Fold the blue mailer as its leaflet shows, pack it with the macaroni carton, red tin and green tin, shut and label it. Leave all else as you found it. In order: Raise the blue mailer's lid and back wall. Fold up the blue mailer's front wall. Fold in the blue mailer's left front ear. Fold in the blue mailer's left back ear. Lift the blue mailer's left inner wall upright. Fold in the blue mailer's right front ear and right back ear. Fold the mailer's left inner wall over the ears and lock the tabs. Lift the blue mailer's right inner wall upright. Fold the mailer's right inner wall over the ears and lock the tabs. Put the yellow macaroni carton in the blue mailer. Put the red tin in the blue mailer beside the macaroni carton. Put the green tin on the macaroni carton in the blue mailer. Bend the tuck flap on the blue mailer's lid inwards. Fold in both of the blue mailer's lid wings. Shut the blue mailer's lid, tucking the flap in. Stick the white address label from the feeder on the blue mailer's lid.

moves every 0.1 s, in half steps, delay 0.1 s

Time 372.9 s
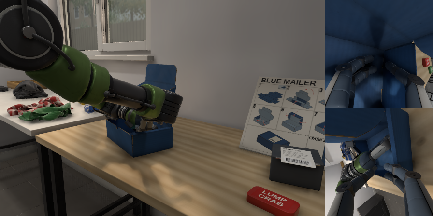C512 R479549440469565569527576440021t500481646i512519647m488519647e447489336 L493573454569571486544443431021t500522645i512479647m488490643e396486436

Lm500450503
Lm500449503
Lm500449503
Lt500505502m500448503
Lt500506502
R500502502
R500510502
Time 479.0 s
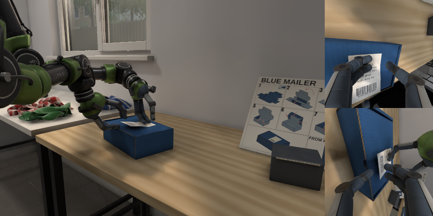C512 R460551447563558551545418536023t500479645i512520646m488520647e425505339 L486553462535588468556453431030t500524645i512476647m488477647e382502451

Li500493502m500479503
hold
Li500494502
hold
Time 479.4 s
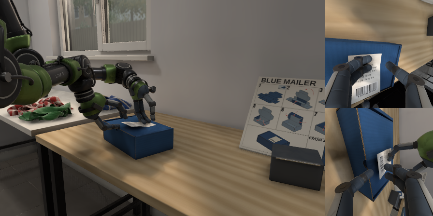C512 R460551447563558551545418536023t500479645i512520646m488520647e425505339 L486553462535588468556453432030t500524645i512476646m488477646e382502451

R488492489t500491500i500509500m500509500
R471476471t500483500i500517500m500517500
R472460447t500476500i500524500m500524500 L496504500
R495448424t500479500i500521500m500521500 L494486500i500494503m500479504
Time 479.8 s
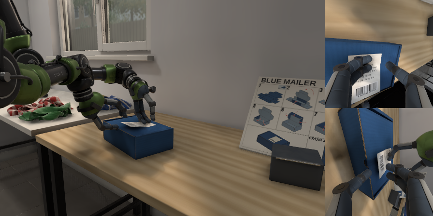C512 R459550446563558551545418537038t500471646i512527646m488527647e425504338 L486553462535588468556453432030t500524645i512476646m488477646e381502451

R526442405 L482476491i500495502
R551440396500502500500 L461476474
R559446391502508502500 L452490464i500504499m500489501
R561456389502516506500 L455508466i500505498m500497500
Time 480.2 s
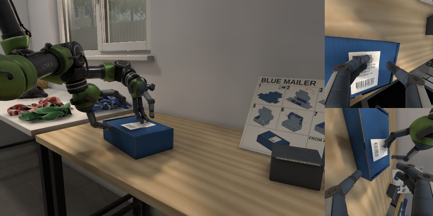C512 R461541432563558551545419537078t500451646i512547646m488547647e423502324 L484550461535588468556453432040t500524645i512471649m488463650e379503449

R553474394504526510500 L473522479i500505498m500504499
R544494408505534514500 L486532489m500508499
R535512424505540516500 L494532496m500508499
R529522431505544518500 Lm500506499
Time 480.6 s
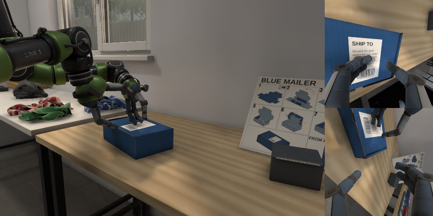C512 R470536414565561545553421529080t500451646i512547646m488548647e412497315 L479552457535588468555453431035t500524645i512476647m488468648e374504446

R527524433505546520500 Lm500502501
R527524433505544520500 L500512496
R527524433507544520500 Li500499501
R527524433507544520500
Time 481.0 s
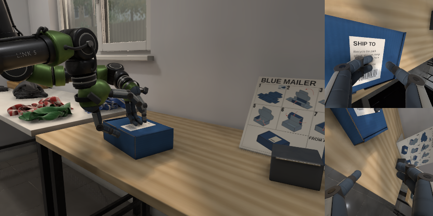C512 R475540403568567530567427512080t500451646i512547646m488548647e404495315 L478554457535588468556453431028t500524645i512478646m488479645e374504446

R525524435505544520500
R527524435505544520500 Li500497502m500494503
R527524435505544520500 L500500496m500493503
R527524433505544520500 L500482496
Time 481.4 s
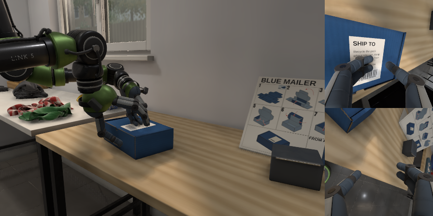C512 R480544392565574516576435491080t500451646i512548646m488548647e396495320 L478554457535588468556453431027t500524645i512479646m488480646e374504446

R522518445505536516500 L489474487i500496501m500492502
R514510465504522510500 L467472474i500498500
L455486466i500500499m500501499
L455504466i500501499m500504499
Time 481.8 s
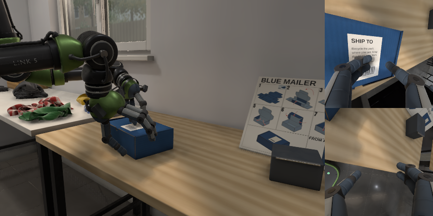C512 R484547382559580505578444473080t500451646i512548646m488548647e391496328 L477551455535588468556453431032t500524645i512476647m488473648e371504445

L471520477m500504499
R498500500 L485528487
L494528496
hold
